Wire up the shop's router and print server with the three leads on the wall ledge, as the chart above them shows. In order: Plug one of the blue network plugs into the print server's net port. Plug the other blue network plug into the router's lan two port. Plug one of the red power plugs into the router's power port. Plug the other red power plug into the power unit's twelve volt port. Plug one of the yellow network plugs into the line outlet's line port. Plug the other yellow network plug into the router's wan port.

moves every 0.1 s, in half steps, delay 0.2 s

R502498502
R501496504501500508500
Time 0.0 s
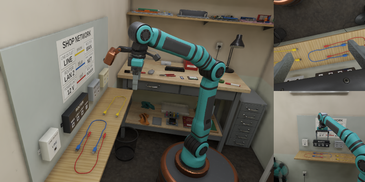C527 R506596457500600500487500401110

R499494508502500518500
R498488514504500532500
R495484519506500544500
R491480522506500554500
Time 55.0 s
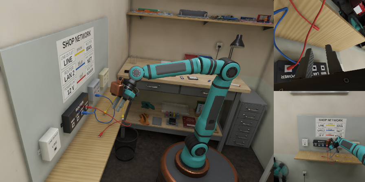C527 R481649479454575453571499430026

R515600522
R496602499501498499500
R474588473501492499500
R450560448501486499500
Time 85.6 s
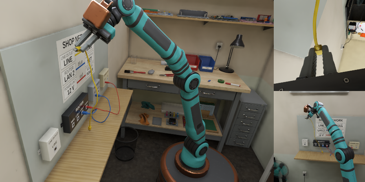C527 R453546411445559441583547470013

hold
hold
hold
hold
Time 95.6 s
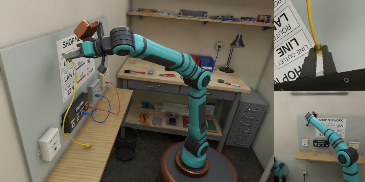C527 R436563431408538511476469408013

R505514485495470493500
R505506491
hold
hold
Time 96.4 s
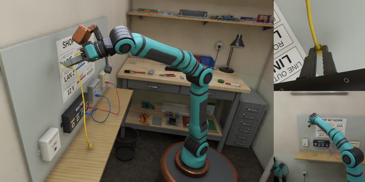C527 R436567427411544488495466406013

hold
hold
R502508490502500500500
R501520478
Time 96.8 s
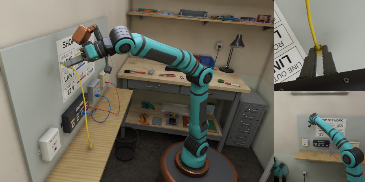C527 R436567427411544488496466406013

R498536462506500502500
R498546450508500504500
R497556440510498504500
R497564434510498504500
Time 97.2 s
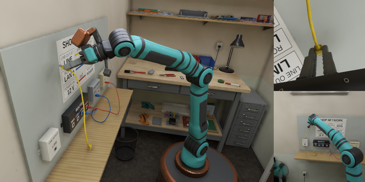C527 R435571423411544489496468405013

R497570430510498502500
R497574428510498502500
R498578426512498500500
R500580426512498500500
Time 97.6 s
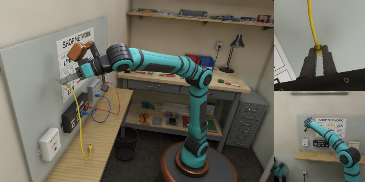C527 R434583411410543491497474404013

R502580428512500498500
R502582432512500494500
R502586434514500490500
R504588438514500488500
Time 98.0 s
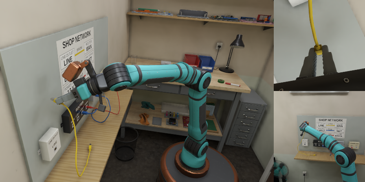C527 R434597399410544494497481402013

R508594446514500484500
R514598453513502478500
R519604471513504468500
R524608489512508461500
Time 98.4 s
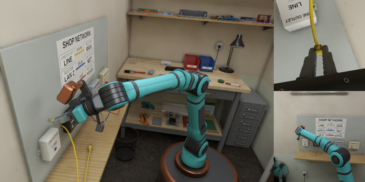C527 R434613388414551498496489401013

R527608513510510459500
R526602530507510463500
R518588545506510471500
R509574549504510479500
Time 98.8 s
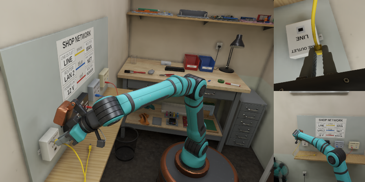C527 R438631386427568505490497401013

R497556545502508486500
R488540534
R489522520
hold
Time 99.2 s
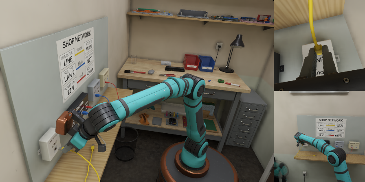C527 R438644394436576510485500401013

hold
R503496504
hold
hold
R500496502
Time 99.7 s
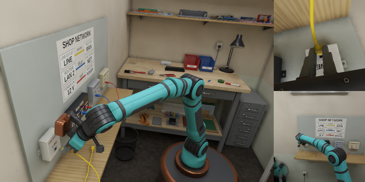C527 R437646395436576510485501401013

R494496503
R490496504498500500500
R488496504
R488496504
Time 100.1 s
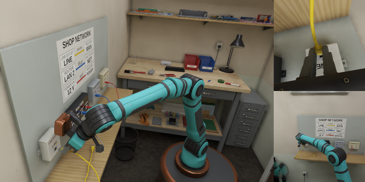C527 R436646396436576510485501401013

R488496504
R490496504
R490496504
R490496504
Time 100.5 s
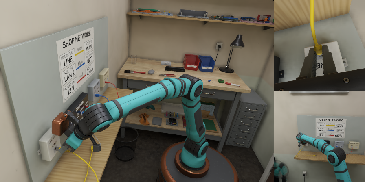C527 R434646396436577510485500401013

R488496504
R488498504500500502500
R486498504501500504500
R486498504501500506500
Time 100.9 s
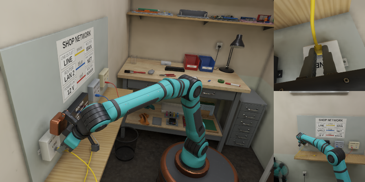C527 R432646396437577510485500401013

R485498506
R483500505
R481500505
hold
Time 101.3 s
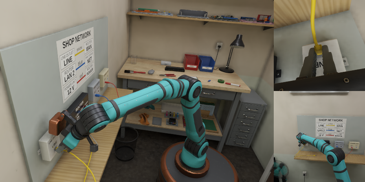C527 R430646396435576510485500401013

hold
R494498503
R498498502498500502500
R500498502
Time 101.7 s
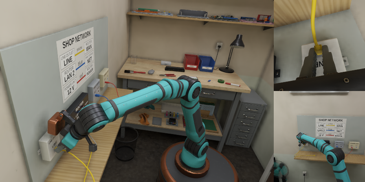C527 R430646396436576510485500401013

hold
R499498504
hold
hold
R499498504500500500515
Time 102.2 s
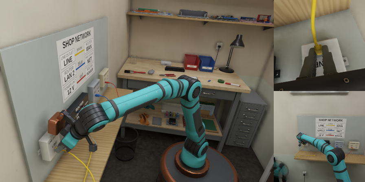C527 R430646396435576510485500401013

R501498504
hold
hold
hold
hold
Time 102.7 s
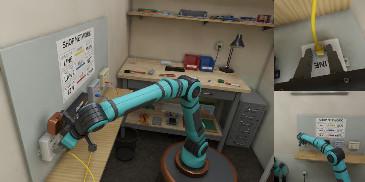C527 R430647397436576510485500401028

hold
R523482505500504502500
R544468511502508500500
R570458533502522500500
R583462557504538497500
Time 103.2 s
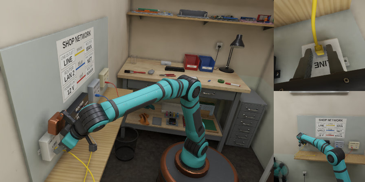C527 R431646397435576510484500401028

R583478579504552497500
R576492592505560497500
R564508598505564496500
R554520596506566495500
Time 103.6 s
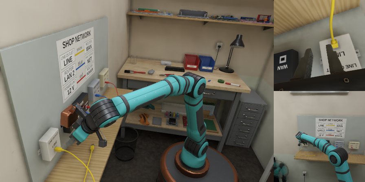C527 R444641406440576525463501407028

R546532593506568494500
R538542586507568495500
R529556578506568495500
R524568565506566494500
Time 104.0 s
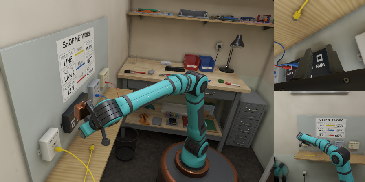C527 R453644422456576547432505427028

R515580542505558494500
R507588522504548493500
R503580504503532495500
R503566493502520496500
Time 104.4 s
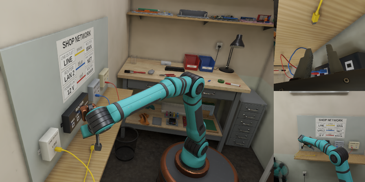C527 R456656431477576561411508456028

R503538493
hold
hold
hold
